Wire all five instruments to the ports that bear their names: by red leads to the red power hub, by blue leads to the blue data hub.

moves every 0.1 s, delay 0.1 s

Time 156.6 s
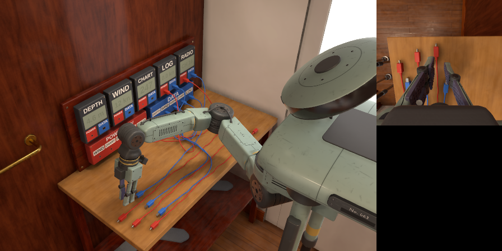C537 R439739453485597481422500562021e521696514

R498508494
hold
R500500500
R500500500
R500501500
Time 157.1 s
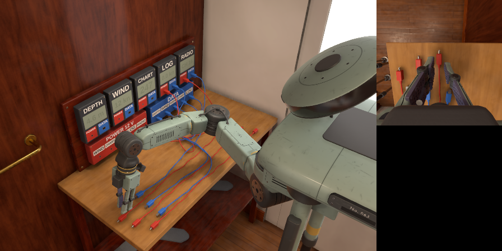C537 R438741450485597481422500562021e520696514

R500509500
R500516499
R500519499500499500500
R500518500
R501515500
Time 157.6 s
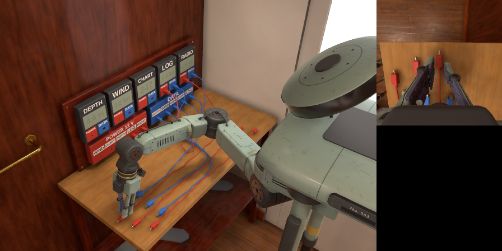C537 R438749450485597481421500562021e520700514

R501511500
R500506500
hold
hold
R500501500500500500479
hold
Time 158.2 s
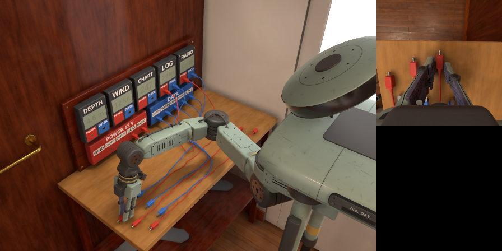C537 R438752450485597481421500562021e521702514

hold
hold
hold
hold
hold
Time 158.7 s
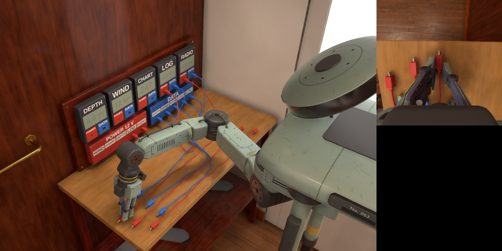C537 R438752450485597481421500562014e521702514

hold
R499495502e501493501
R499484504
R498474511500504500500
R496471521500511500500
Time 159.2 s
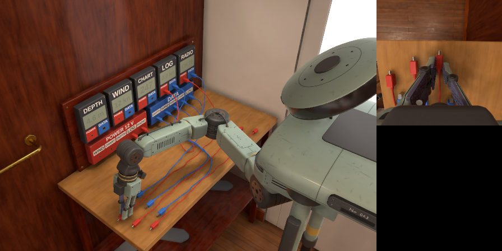C537 R438747451485597481421500562014e521698514

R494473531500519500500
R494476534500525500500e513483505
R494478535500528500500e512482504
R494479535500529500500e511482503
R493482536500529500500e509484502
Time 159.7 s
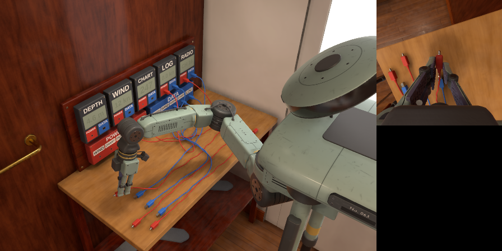C537 R435734468479597488452500588015e527690516

R493484538500530500500e507485501
R492489539501530500500e505487500
R492495541501530500500e504491500
R492503540500529500500e502495500
R492510539500528500500e501498500
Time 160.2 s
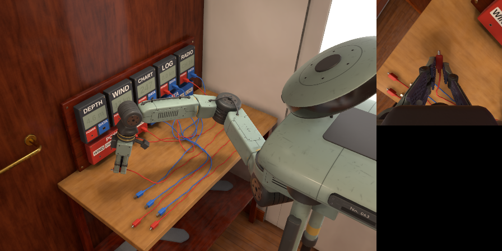C537 R431728488476597501505500600014e530684517

R492515538501529500500
R492517536501529501500
R493519536501527501500
R494519535500522500500
R494516533500514500500e495505499
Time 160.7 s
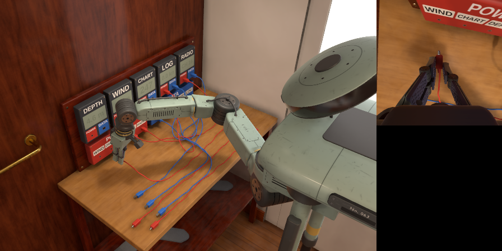C537 R427737508480597513553500585014e528687516

R494512530501507500500
R494506523
R493503515
R493501508
R496500503
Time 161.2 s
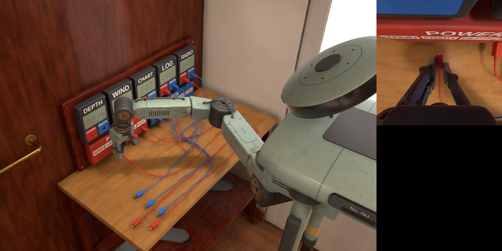C537 R423741521481597515561500579014e525689515

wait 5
R500500499
hold
hold
hold
R499500501499500500500
R497501502
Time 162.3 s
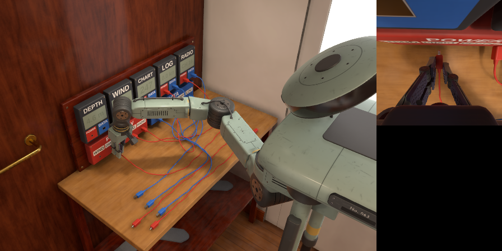C537 R423741521481597515561500579014e524689515

R496501503
R496501503
R496500503
R496500503
R496500503
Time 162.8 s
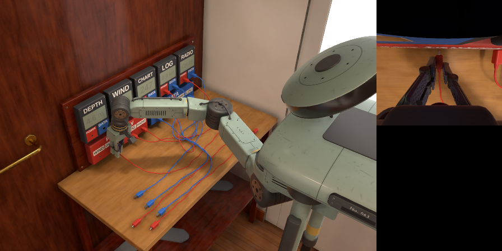C537 R421741523481597514561500579014e522689514

R497500503
R496499502
R495499503
R494499504
R494500504
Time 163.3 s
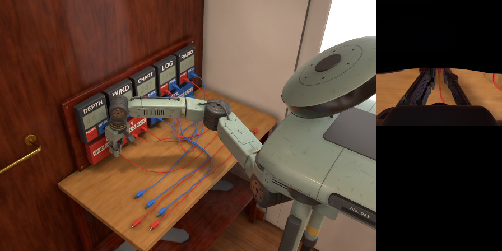C537 R419741524482597514561500579014e520690513

R493500505
R493500505
R493500505
R491500506
R499501500500500500500
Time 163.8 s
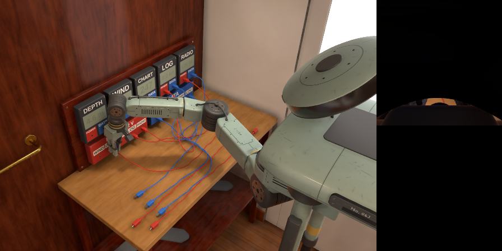C537 R419741524483598513562500579014e518690512

R499501500501500502500
hold
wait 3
R500500500500500500500
hold
hold
